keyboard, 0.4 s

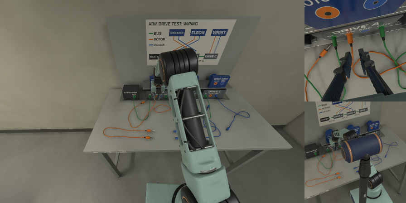R 37 573 678, -2 95 31, 100 -1 8, 22. Base. Camera 663, 0 67 74, 100 0 0

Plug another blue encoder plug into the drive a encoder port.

> d35 r28 s93 k3 q23 l2
